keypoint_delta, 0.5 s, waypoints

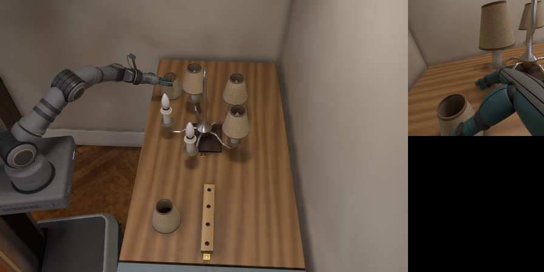R -179 1041 1240, 43 58 69, 85 0 -52, 81, tips 13 -10 103, 17 87 105, 3 88 105. Base. Camera 1165, 0 76 65, 100 -1 0

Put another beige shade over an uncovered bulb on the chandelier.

R527532536513498494486499510t500513501i500496500m500491500 B500500500
